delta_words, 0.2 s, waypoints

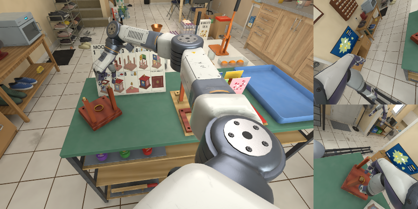R -224 414 567, 0 100 -2, -73 -1 -69, 24, tips 15 20 125, 15 74 125, 6 43 74, -10 40 66, -22 40 58. L -472 345 193, 0 100 0, 81 0 -58, 96, tips 15 12 123, 21 -106 124, 4 -106 125, -13 -107 122, -28 -104 102. Base. Head -54 44. Camera 619, 0 69 72, 100 0 0

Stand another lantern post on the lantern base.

R right 21 up 21 away 5 tipaway 1 cw 2 tipleft 1 open 1t500500500i500500500m500500500r500500499l500500501 L right 0 B500500500
